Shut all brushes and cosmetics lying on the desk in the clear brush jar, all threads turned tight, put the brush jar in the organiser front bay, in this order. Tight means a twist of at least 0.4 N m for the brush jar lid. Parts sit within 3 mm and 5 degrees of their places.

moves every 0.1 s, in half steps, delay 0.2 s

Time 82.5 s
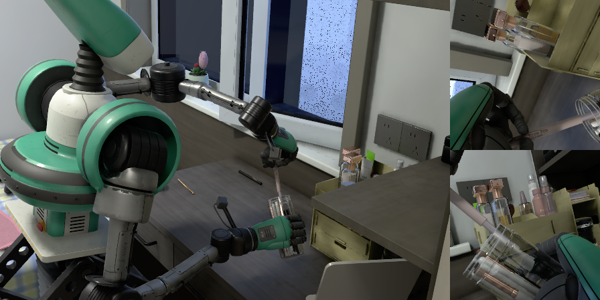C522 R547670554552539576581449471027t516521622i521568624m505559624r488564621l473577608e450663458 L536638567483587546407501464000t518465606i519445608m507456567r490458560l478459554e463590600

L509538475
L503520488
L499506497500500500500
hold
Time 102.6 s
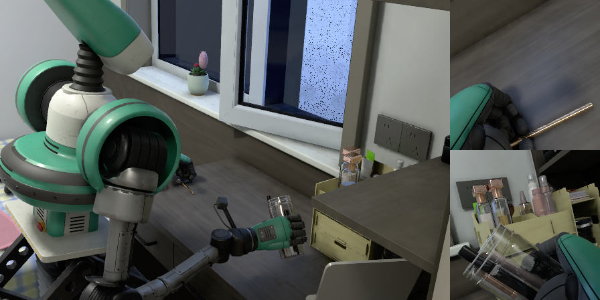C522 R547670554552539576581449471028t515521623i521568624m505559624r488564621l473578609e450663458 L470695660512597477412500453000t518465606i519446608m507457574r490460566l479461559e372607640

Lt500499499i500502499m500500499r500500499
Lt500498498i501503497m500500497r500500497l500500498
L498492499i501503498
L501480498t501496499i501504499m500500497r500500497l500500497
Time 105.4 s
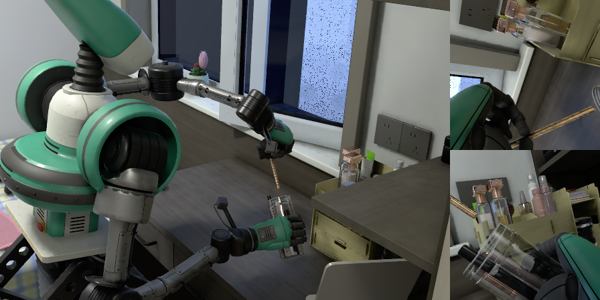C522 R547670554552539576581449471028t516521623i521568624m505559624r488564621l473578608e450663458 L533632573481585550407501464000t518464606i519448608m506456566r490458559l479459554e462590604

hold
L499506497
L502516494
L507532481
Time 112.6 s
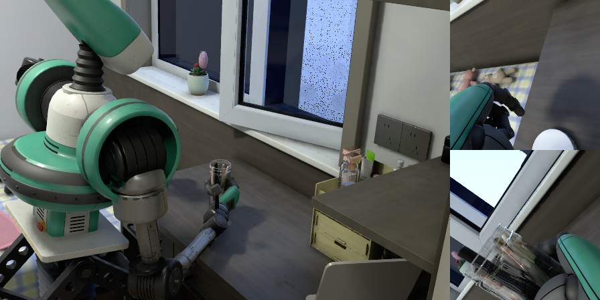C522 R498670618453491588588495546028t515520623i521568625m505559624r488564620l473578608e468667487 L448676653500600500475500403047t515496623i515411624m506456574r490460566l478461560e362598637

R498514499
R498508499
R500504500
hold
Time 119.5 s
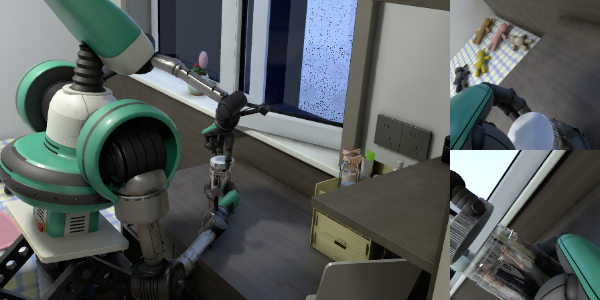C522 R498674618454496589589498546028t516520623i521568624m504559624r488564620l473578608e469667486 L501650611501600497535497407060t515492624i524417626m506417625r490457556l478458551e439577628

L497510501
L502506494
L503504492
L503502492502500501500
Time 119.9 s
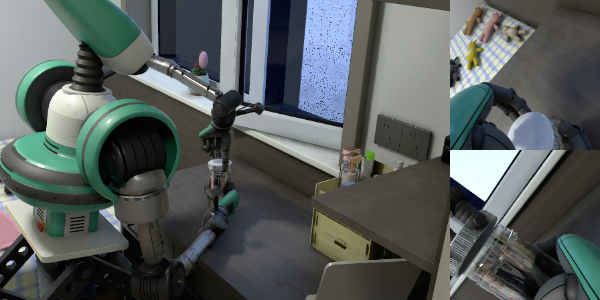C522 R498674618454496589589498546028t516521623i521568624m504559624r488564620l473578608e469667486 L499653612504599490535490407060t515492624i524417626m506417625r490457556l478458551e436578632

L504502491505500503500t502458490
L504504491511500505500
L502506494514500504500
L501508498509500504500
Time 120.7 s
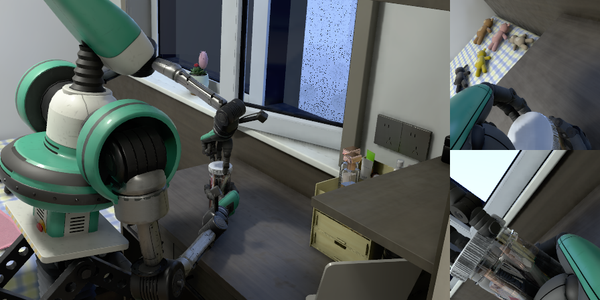C522 R498674618454495589589498546028t516520623i521568624m504559624r488564620l473578608e469667486 L500655611500600500535500406060t515492624i524417626m506417625r490457556l478458551e441579628

hold
L500502500500524500500
L500502500500548500500e473484516
L499502502498572499500
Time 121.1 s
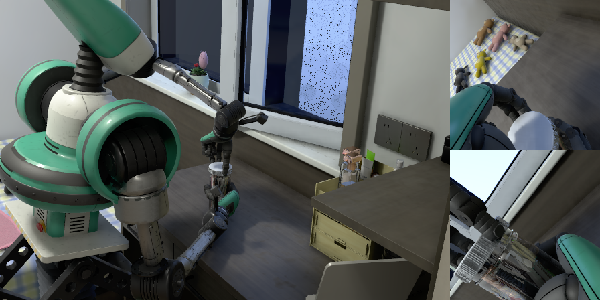C522 R498674618454496589589498546027t516521623i521568624m504559624r488564620l473578608e469667486 L499655611500600500535500406060t515492624i524417626m506417625r490457556l478458551e441579628

L500502504498590499500e441478533
L498502506500598500500
L498502506500598500500e418490538
Rt498528493m500492497r500495499l501498500 L500502507500598500500
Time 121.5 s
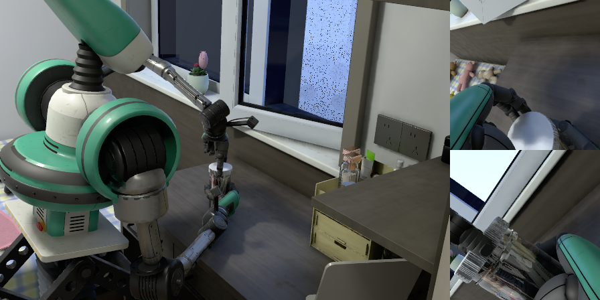C522 R498674618454496589589498546027t516521623i521568624m504559624r488564620l473578608e469667487 L499656611500600500486500401060t515492624i524417626m506417625r490457556l478458551e433575633

L500502507500600500500e407502533
L497502508502600501500
L497502508502598501500e418524523
L499504509500588500500
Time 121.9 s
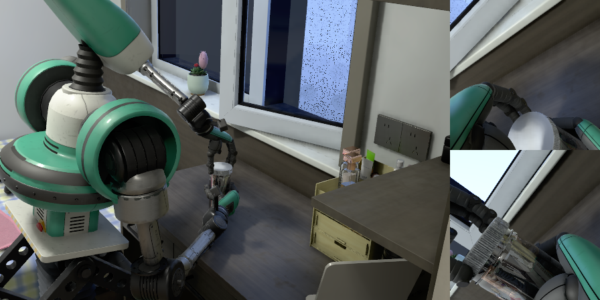C522 R498674618454496589589498546027t516521623i521568624m504559624r488564620l473578608e469667487 L499656611500600500424499436060t516492624i524417626m506418625r490457556l478458551e415574640

L499504509499580502500
L498504506499574502500t499458490i497523496m501521494
L500504504499570502500
L498504506499568502500
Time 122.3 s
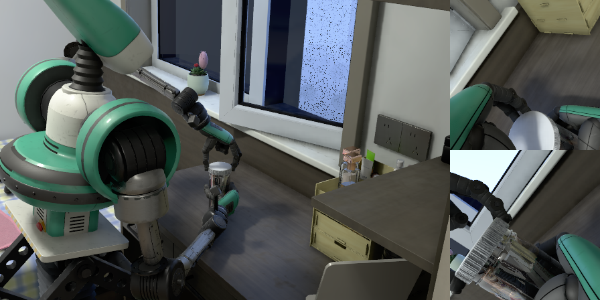C522 R498674618454496589589498546027t515521623i521568624m504559624r488563621l473578608e469667487 L499656611500600500400500496060t518492625i524417626m506418625r490457556l478458551e402577643

L498504506499568502500
L498504506501574503500t498458490
L500504504501580503500
Ri500483496l499498500 L500504504501588503500
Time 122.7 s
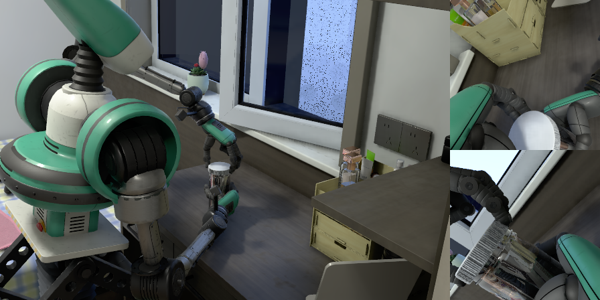C522 R498674618454496589589498546027t515521623i521568624m504559624r488563621l473578608e469667487 L500656611501600500411501545060t518492625i524417626m507418625r490457556l478458551e402582644

L500502504501594503500
L500502504501598503500e583520482
L501502503501600503500
L501502503502600501500e595512466
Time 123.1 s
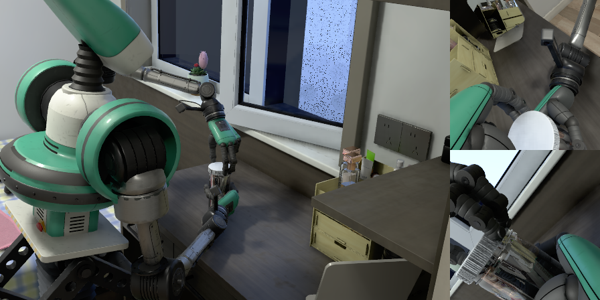C522 R497674618454496589589498546027t515521623i521568624m504559624r488563621l473577608e469667487 L500656611501600500455501589060t516492624i524416625m507417625r490457556l478458551e411591644

L501502503502600501500
L502502501502600501500e585498453
L502502501503598499500
L502502501503584499500
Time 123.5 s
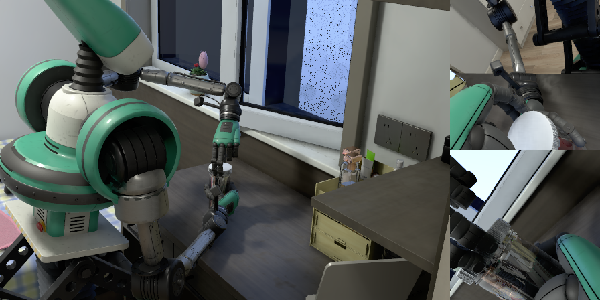C522 R498674618454496589589498546027t515521623i521568624m504559624r488563621l473577608e469667487 L500656611501600499526501597060t514491624i524416625m507417625r490457556l478458551e429594637

L502502501502566501500
L502500501502540501500
L502500501502516501500t504459491
hold
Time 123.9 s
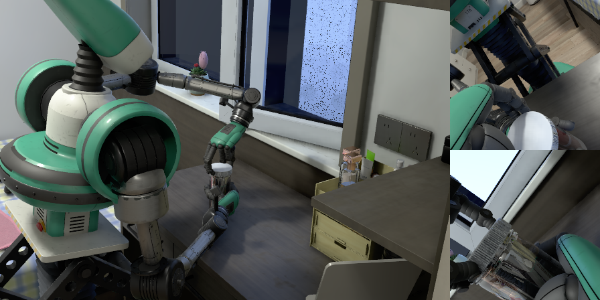C522 R498674618454495589589498546027t515521623i521568624m504559624r488564621l473577608e469667487 L500656611500600499577500564060t513491624i524417625m507417625r490457556l478458551e442594629

hold
Lt502474497i498514499m500514497
Lt500496500i500502500m500503500
Lt500501500i500499500m500499500
Lt500501500i500499500m500499500
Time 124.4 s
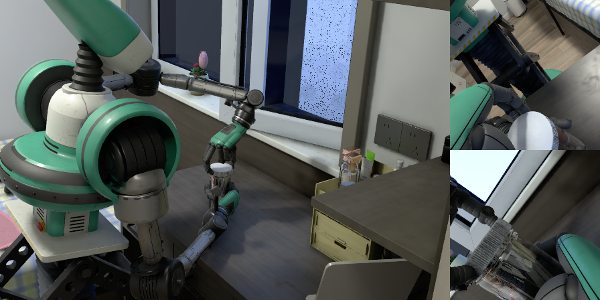C522 R498674618454495589589498546027t515521623i521568624m504559624r488564621l473577608e469667487 L500656611500600499581501558061t514492624i524416626m507416625r490457556l478458551e443594628

Lt500501500i500498500m500498500
Lt500502500i500498500m500498500
Lt500507500i499493500m500493500r500502502l500501502
Lt501510500i499488500m500487500r500501504
Lt501507500i500491500m500491500r500503504l501502505
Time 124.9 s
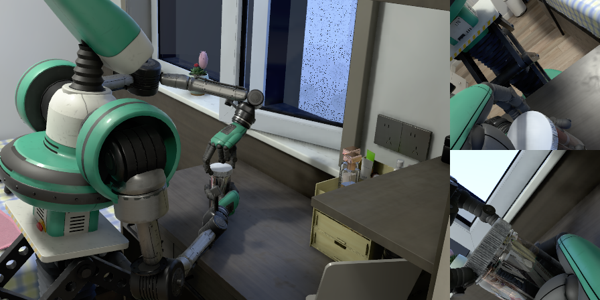C522 R498674618454495589589498546027t515521623i521568624m504559624r488564621l473577608e469667487 L500656612500600500581500558067t514495624i524413625m507413625r490457556l478458551e443594628

Lt501502500i500498500m500497500r500501506l501503504
L500500500500492500500m500502500r500501503l501502505
L499498502500468500500r500500502l500501504e484494514
L499498502500442500500r500500502
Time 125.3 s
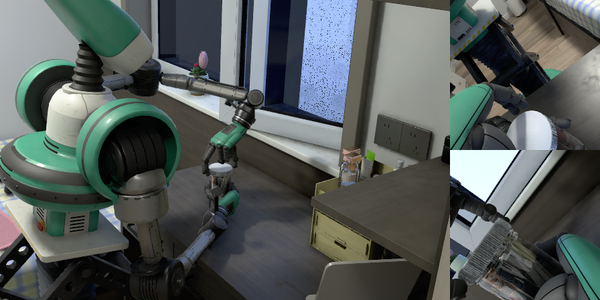C522 R498674618454495589589498546027t515521623i521568624m504559624r488564621l473577608e469667487 L500656612500600500581500558085t515503624i524403626m507403625r490460561l479460555e443594628

L498498503500416500500t500499500
L498500503500398500500r500500502e424498548
L500498504500392500500r500500502
L501496503500390500500e404486542
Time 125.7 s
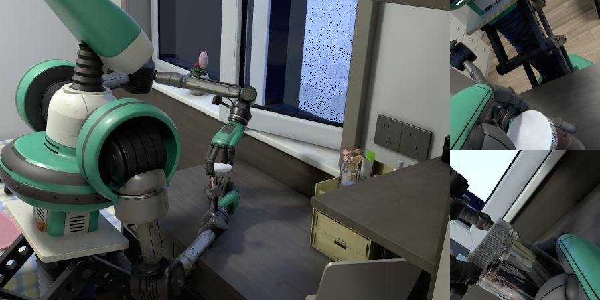C522 R498674618454495589589498546027t515521623i521568624m504559624r488564621l473577608e469667487 L500656612500600500552500585083t515502624i524405626m507404625r490460564l478461559e436594633

L499498502500390500500
L499500502500392500500
L499500502501394498500e415474517
L499498502501400498500e434454507
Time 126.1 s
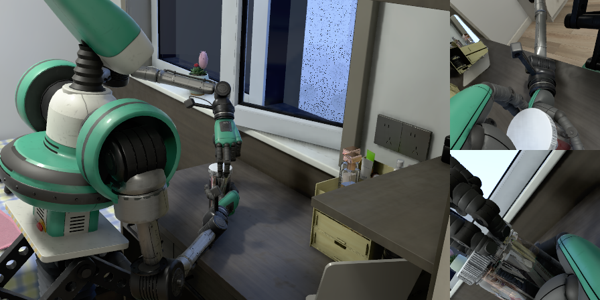C522 R498674618454495589589498546027t515521623i521568624m504559624r488564621l473577608e469667487 L500656612499600501474499597082t515502624i524405626m507404625r490460566l478461559e417591642

Rt500528493r500494498l500497501 L500498500499416497500
L501500498499430497500e479450496
L500500500501434498500e491456492
Rl500498500 L498498499500434500500e492482497
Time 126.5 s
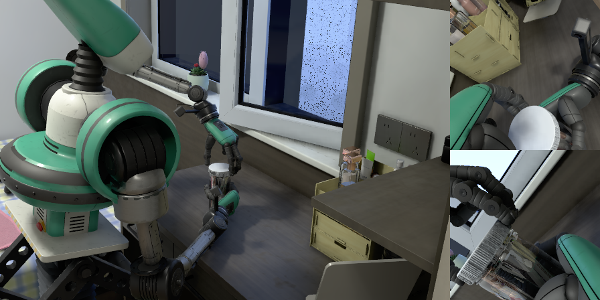C522 R498674618454495589589498546027t515521623i521568624m504559624r488563621l473578608e469667487 L500656612499600500417499555082t515502624i524405626m507404625r490460566l478461559e403584644

Re502504497 L498502499500434500500e493514503
L502498501501432498500e497532505
Re497502501 L503498502501432498500
L502496501499436497500e522518500
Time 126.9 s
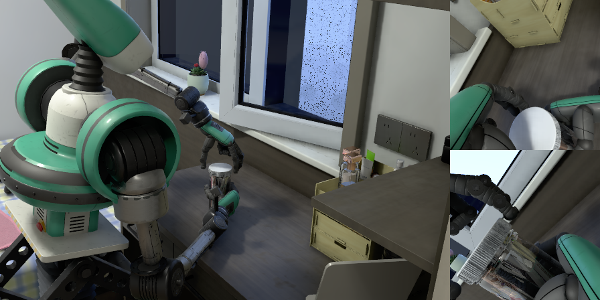C522 R498674618454495589589498546027t515521623i521568624m504559624r488563620l473578609e469667487 L499656612499600500401499511082t515502624i524405626m507404625r490460566l478461559e401579644

L503494499499452497500
L500500500500476500500
hold
hold
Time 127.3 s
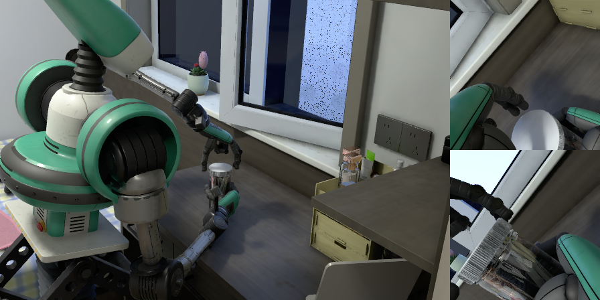C522 R498674618454495589589498546027t515521623i521568624m504559624r488563620l473578608e469667487 L499656612500600500405500467082t515502624i524405626m507404625r490460566l478461559e404584644

L500500493t500497500i500501500m500503500
L499500487t500495500i500504500m500505500
Lt500495500
L499500497500504500500t500495500i500504500m500505500
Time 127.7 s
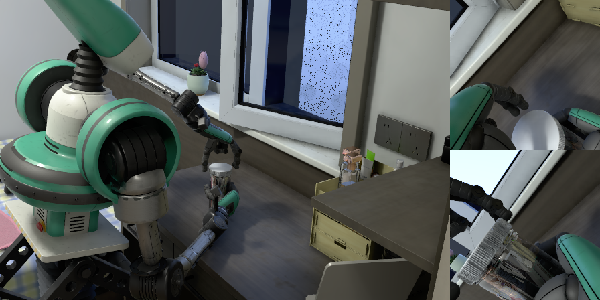C522 R498674618454495589589498546027t515521623i521568624m504559624r488563620l473578608e469667487 L499656611500600500406500465081t515501624i524405626m507405625r490460566l478461559e405584644

L500502500500520500500t500495500i500504500m500505500
L499502502500540500500t500495500m500505500
L499502502499560502500t500496500i500504500m500505500
L500500500499572502500t500496500i500504500m500500499e480494501
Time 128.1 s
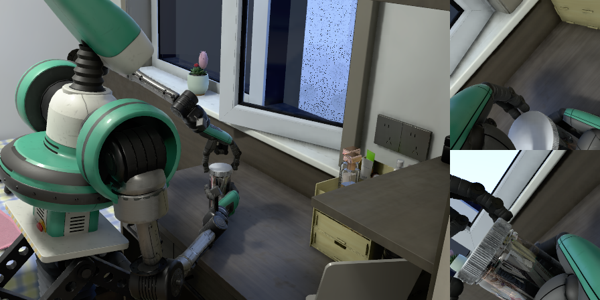C522 R498674618454495589589498546027t515521623i521568624m504559624r488563620l473578608e469667487 L499656610500600500404500471069t515495624i523410626m506411625r490460566l478461559e404584644

L501500498500574500500t500499500i500499500m500501500
L501500498500574500500t501483499i500507500m500509499r500500499l501500499
L499500497500574500500t502468495i499515499m500517497r500500497l501500497e508530503
L499500497500578500500t502460490i499520498m500521495e514554504
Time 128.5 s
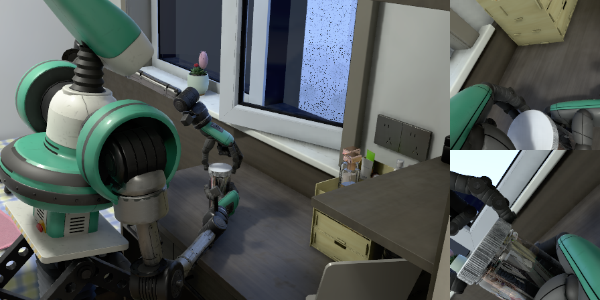C522 R498674618454495589589498546027t516521623i521568624m504559624r488563620l473578608e469668486 L499656610500600500402500518065t515492624i523412626m506413625r490460566l478461559e400584645

L498500499497584501500r500500497
R500502500500498500500 L499500497497588501500t502459489i498520498m500523495r500500497l501499497
L499498494498590499500
L499498494498590499500r500500497
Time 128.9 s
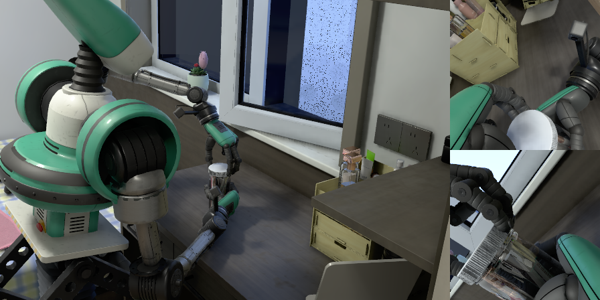C522 R498674618454495589589498546027t515521623i521568624m504559624r488563620l473578608e468668486 L499656611500600500427500568060t516489624i524414625m505414625r490460563l479461557e404592645

L499500494498586499500r500500497l500500498e572510480
L499500494500572500500
L499498494500554500500
L498500496499530502500t499458489i500519498m502520495r499499498l500499499
